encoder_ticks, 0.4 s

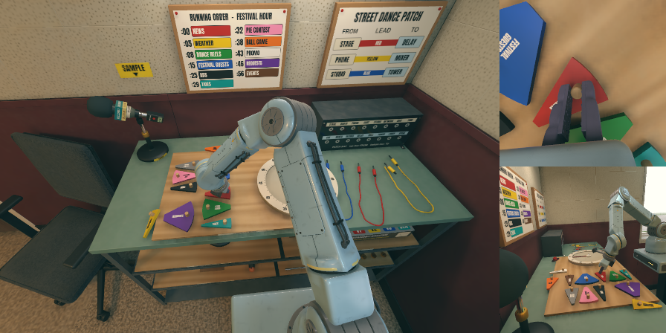R joints -7 51 36 107 114 -57 142, 558 224 40, 37 -21 -91, -50 -86 0, 12. Torso joints 562. Camera 21 177 703, 71 -7 -71, -9 -100 0
1969,2634,2455,3260,3346,1400,3663,12,562

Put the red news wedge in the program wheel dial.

1973,2617,2461,3261,3367,1395,3645,0,562
